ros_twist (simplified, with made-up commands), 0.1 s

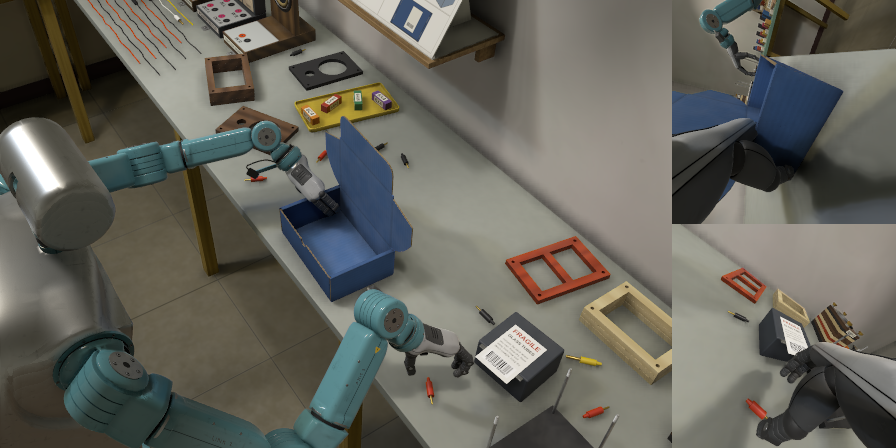R 636 -369 853, 2 -1 -100, 87 -48 2, 67, tips 15 6 124, 21 88 125, 4 88 125. L 728 147 803, 49 -7 -87, 0 100 -8, 4, tips 14 -47 122, 21 -66 124, 4 -68 125. Base. Camera 96 -887 1969, 38 59 -71, 84 -54 -1

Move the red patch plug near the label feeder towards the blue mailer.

right_twist: {linear: {x: 0.000, y: -0.001, z: -0.109}, angular: {x: 0.00, y: 0.00, z: 0.00}}
right_gripper: {position: 0.060}
right_thumb: {thumb_x: 0.001, thumb_y: 0.053, thumb_z: 0.000}
right_index: {index_x: -0.001, index_y: -0.051, index_z: 0.000}
right_middle: {middle_x: -0.001, middle_y: -0.044, middle_z: 0.000}
left_twist: {linear: {x: 0.000, y: 0.000, z: 0.000}, angular: {x: 0.00, y: 0.00, z: 0.00}}
left_gripper: {position: 0.000}
left_thumb: {thumb_x: 0.000, thumb_y: 0.000, thumb_z: 0.000}
left_index: {index_x: 0.000, index_y: 0.000, index_z: 0.000}
left_middle: {middle_x: 0.000, middle_y: 0.000, middle_z: 0.000}
cmd_vel: {linear: {x: 0.000, y: 0.000}, angular: {z: 0.00}}
